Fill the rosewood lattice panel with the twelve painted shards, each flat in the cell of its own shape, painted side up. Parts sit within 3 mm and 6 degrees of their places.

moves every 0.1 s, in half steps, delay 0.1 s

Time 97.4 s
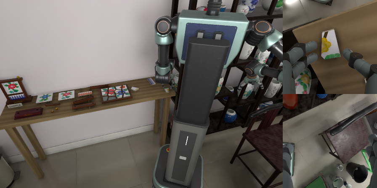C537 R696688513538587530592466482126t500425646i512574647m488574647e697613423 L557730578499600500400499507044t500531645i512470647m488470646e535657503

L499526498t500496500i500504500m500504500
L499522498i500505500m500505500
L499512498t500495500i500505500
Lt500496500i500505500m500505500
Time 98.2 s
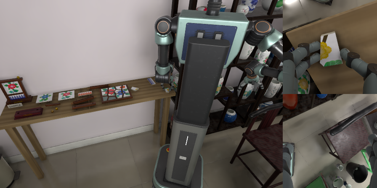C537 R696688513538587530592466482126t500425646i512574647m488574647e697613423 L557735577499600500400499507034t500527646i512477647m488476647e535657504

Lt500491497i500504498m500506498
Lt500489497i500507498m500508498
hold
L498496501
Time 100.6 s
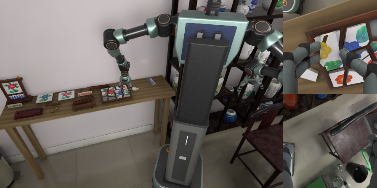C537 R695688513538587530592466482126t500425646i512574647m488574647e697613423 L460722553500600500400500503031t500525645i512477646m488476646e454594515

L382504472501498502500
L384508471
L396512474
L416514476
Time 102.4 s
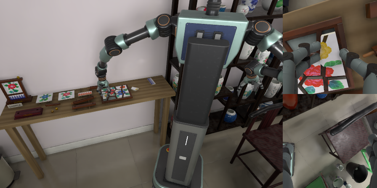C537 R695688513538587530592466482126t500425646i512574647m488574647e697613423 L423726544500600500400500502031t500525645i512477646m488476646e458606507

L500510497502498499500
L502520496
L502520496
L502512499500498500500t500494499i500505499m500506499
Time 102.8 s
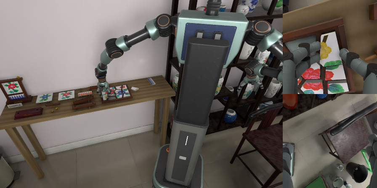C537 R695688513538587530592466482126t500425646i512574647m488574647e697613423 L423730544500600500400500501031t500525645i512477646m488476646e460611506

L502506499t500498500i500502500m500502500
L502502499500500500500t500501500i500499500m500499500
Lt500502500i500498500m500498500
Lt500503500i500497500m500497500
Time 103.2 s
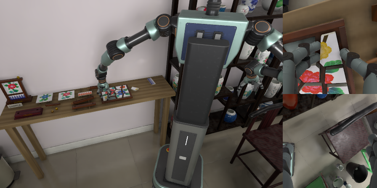C537 R695688513538587530592466482126t500425646i512574647m488574647e697613423 L423731544500600500400500501034t500527645i512476647m488475647e461613506

hold
hold
Li500498500m500499500
Li500498500m500499500
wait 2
L500484500t500503500i500496500m500496500
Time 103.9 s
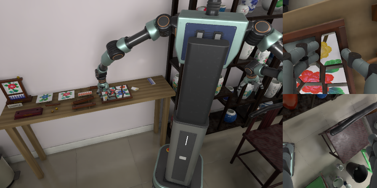C537 R695688513538587530592466482126t500425646i512574647m488574647e697613423 L423731544500600500400500501039t500529645i512473647m488473647e461613506

L504470502500498500500
L521460514500484500500t500503500
L541462524500466500500
L549472528500444500500
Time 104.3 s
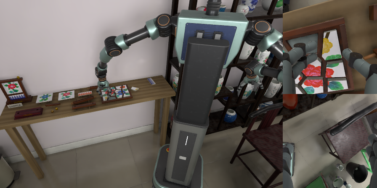C537 R695687513538587530592466482126t500425646i512574647m488574647e697613423 L426724546500600500400500493045t500532645i512469647m488469647e456601509

L546486527500428500500
L542494525500420500500
L541496524500416500500
L538496523502418499500
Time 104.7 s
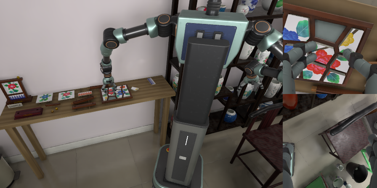C537 R695688513538587530592466482126t500425646i512574647m488574647e697613423 L436722551500600500418500443046t500532645i512469647m488469647e455596513

L538498523502416499500
L540498525500416500500
L542498525500414500500
L542500525500412500500
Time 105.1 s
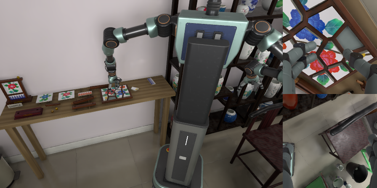C537 R695688513538587530592466482126t500425646i512574647m488574647e697613423 L444722557499600500466500406046t500532645i512469647m488469647e455597514

L541500524500410500500
L542498525502410499500
L544498527502408499500
L544500527500408500500
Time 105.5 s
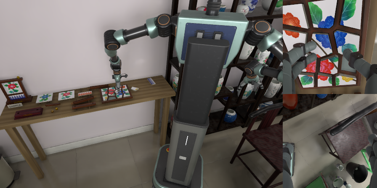C537 R695688513538587530592466482126t500425646i512574647m488574647e697613423 L453722563500600500530501405046t500532645i512469647m488469647e456601513

L544500527500408500500
L542500525500410500500
L542500525500410500500
L545502526502408499500
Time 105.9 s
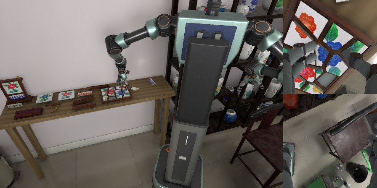C537 R695688513538587530592466482126t500425646i512574647m488574647e697613423 L462722568499600500583500445046t500532645i512469647m488469647e459609512

L544502527502408499500
L542504525500410500500
L544506527500408500500
L541506524500410500500
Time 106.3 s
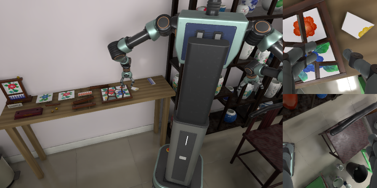C537 R695688513538587530592466482126t500425646i512574647m488574647e697613423 L472723574500600500600500510046t500532645i512469647m488469647e464619511

L541508524500410500500
L540510525500414500500
L534512522500422500500
L527512515501438502500
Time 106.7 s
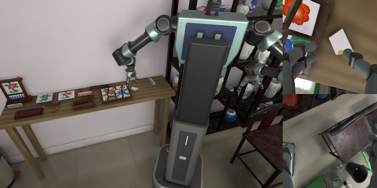C537 R695688513538587530592466482126t500425646i512574647m488574647e697613423 L480725580500600500574500567046t500532645i512469647m488469647e471629512

L520510510501456502500
L512504506500474500500
hold
L500500500502496499500
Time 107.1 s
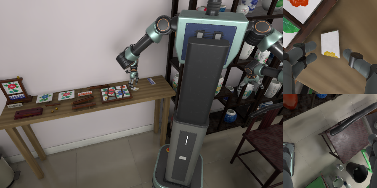C537 R695688513538587530592466482126t500425646i512574647m488574647e697613423 L484727582500600500551501586046t500532645i512469647m488469647e474632512

hold
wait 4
L499498498
hold
hold
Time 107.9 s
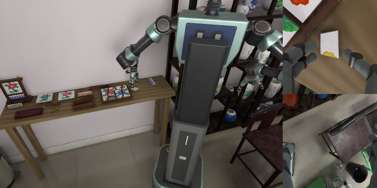C537 R695688513538587530592466482126t500425646i512574647m488574647e697613423 L483727582500600500551500586046t500532645i512469647m488469647e474632512

L500512497
L500526497498502501500
L502532499
L500532500t500496500i500505500m500505500
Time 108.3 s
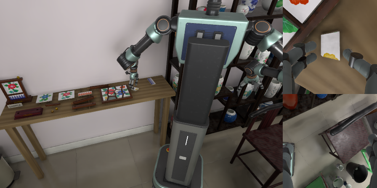C537 R695688513538587530592466482126t500425646i512574647m488574647e697613423 L483731582500600500551501586046t500532645i512469647m488469647e478635513

L500522500t500495500
L500512500t500495500i500506500m500506500
Lt500495500i500506500m500506500
Lt500499500i500506500m500506500
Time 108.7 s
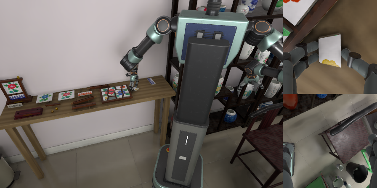C537 R695688513538587530592466482126t500425646i512574647m488574647e697613423 L483735582500600499552501586037t500528645i512473647m488473647e480638513

Lt500497499i500502499m500502499
Lt500493498i500504498m500504498
Lt500488497i500506498m500506498
Lt500489497i500507498
Lm500508498
Li500508498
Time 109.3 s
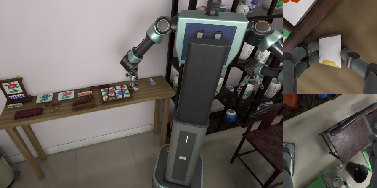C537 R695688513538587530592466482126t500425646i512574647m488574647e697613423 L483735582500600500552501586035t500526645i512475646m488475647e480638513

L500496497
L500486497
L498470497
L487452493500512500500
L475440481500528500500
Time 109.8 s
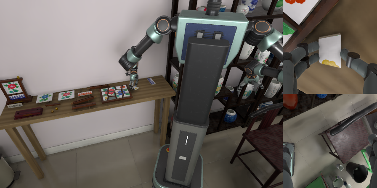C537 R695688513538587530592466482126t500425646i512574647m488574647e697613423 L482730581499600500554501584035t500526645i512475646m488475647e475633512

L462450467500554500500
L450470458500576500500
L443484453499586498500
L443490453499590498500
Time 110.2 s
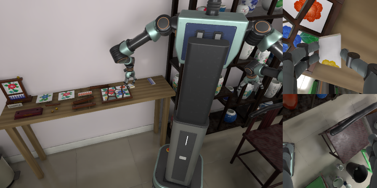C537 R695688513538587530592466482126t500425646i512574647m488574647e697613423 L472722573499600500588501547034t500526645i512475646m488475647e462616510

L442496454500590500500
L442498454500590500500
L443500453499588498500
L443500453500588500500
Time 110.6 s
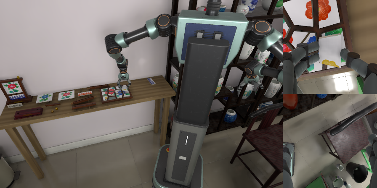C537 R695688513538587530592466482126t500425646i512574647m488574647e697613423 L460722563500600500598500483034t500526645i512475646m488475647e456602512

L445500454500588500500
L446502456500586500500
L449504461500580500500
L448506459498580501500
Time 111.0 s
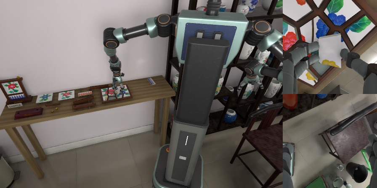C537 R695688513538587530592466482126t500425646i512574647m488574647e697613423 L448723554500600500570500428034t500526645i512475646m488475647e455596513

L452508461498574501500
L459512463500568500500
L469510473500556500500
L480508480500540500500
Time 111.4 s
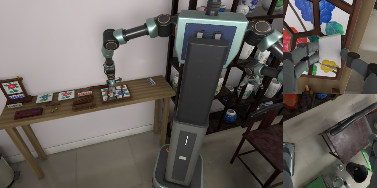C537 R695688513538587530592466482126t500425646i512574647m488574647e697613423 L439725546500600500527500404034t500526645i512475646m488475647e455598509

L490504490500522500500
L496502495
hold
hold
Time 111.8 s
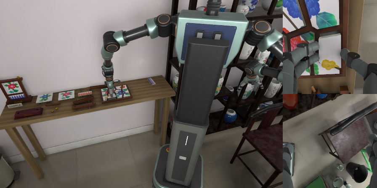C537 R695688513538587530592466482126t500425646i512574647m488574647e697613423 L437726545500600500518500402034t500526645i512475646m488475647e456600508

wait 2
L502504499510502503500
L503512498518502504500
L504514495514500502500
L502510499t500493498i500506499m500506499
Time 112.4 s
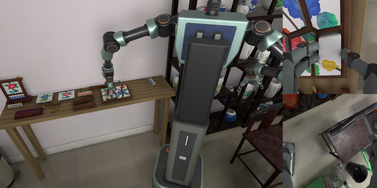C537 R695688513538587530592466482126t500425646i512574647m488574647e697613423 L438728545499600508517508402035t500526645i512475646m488475647e456601504

L500506500501500502500t500498500i500502500m500502500
Lt500501500i500499500m500499500
Lt500502500i500498500m500498500
Lt500502500i500497500m500497500
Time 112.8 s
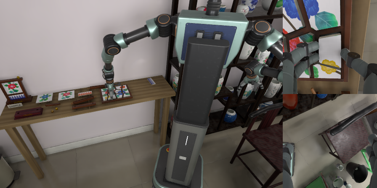C537 R695688513538587530592466482126t500425646i512574647m488574647e697613423 L438730545498600509517509402037t500528646i512474647m488474647e457603503

hold
hold
Lt500501500
hold
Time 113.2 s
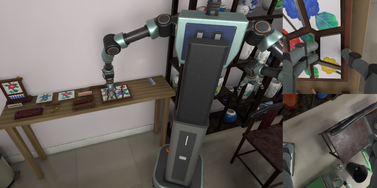C537 R695688513538587530592466482126t500425646i512574647m488574647e697613423 L438729545498600509517509402041t500529646i512471647m488471647e457603504

hold
L501486502
L503472508t500504500i500496500m500496500
L511460527496506505500t500512500i500488500m500488500
L519456548492514509500t500520500i500480500m500480500
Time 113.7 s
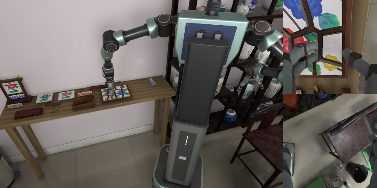C537 R695687513538587530592466482126t500425646i512574647m488574647e697613423 L438725547497600508516509402048t500533646i512468647m488468647e454595510

L528462552488522514500t500526500i500474500m500474500
L529472544487526520500t500527500i500472500m500472500
L528474539488530524500t500526500i500472499m500472499
L533474523488532527500t500516500
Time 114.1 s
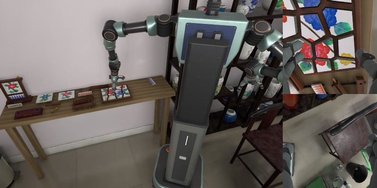C537 R695688513538587530592466482126t500425646i512574647m488574647e697613423 L444718557484599501496500400111t500564646i512436648m488436648e455587524

L543474500489534531500
L549472485492536532500t500505500
L552474475494538532500t500503499
L552478465494540535500
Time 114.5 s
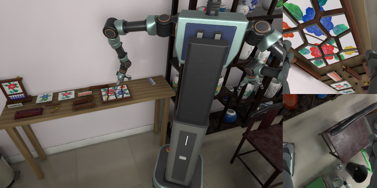C537 R695688513538587530592466482126t500425646i512574647m488574647e697613423 L453712555462592501470489405126t500575646i512426646m488426646e454588524

L551484458498538537500
L547486453503538536500t500501500
L546486455503538533500
L544486456506538534500
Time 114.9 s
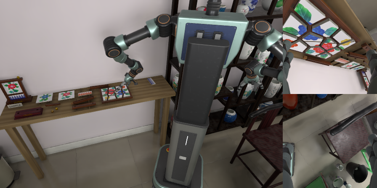C537 R695687513538587530592466482126t500425646i512574647m488574647e697613423 L463709547442580515449479417126t500575645i512426646m488426646e461609492

L541488458508536534500
L535490463509530528500
L526492472506522521500
L515496486504514512500
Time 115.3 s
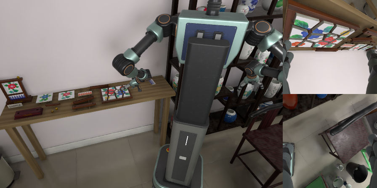C537 R696688513538587530592466482126t500425646i512574647m488574647e697613423 L471706539432566533437471428126t500575646i512426646m488426646e478619466

L505500496
hold
hold
hold
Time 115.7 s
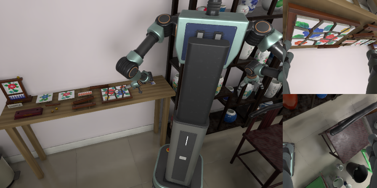C537 R695688513538587530592466482126t500425646i512574647m488574647e697613423 L471707539432564535436471429126t500575646i512426646m488426646e481620464

hold
hold
hold
hold
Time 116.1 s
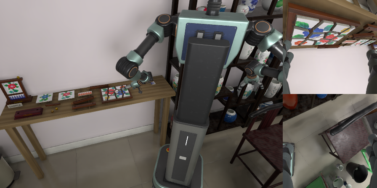C537 R695688513538587530592466482126t500425646i512574647m488574647e697613423 L471706539432564535436471429126t500575646i512426646m488426646e481620464

hold
hold
hold
L500498500
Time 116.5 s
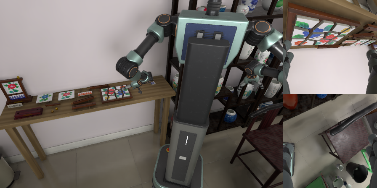C537 R695688513538587530592466482126t500425646i512574647m488574647e697613423 L471707539432564535436471429126t500575646i512426646m488426646e480620464

hold
hold
hold
hold
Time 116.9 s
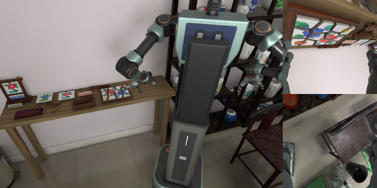C537 R695688513538587530592466482126t500425646i512574647m488574647e697613423 L471706539432564535436471429126t500575646i512426646m488426646e480620464

done
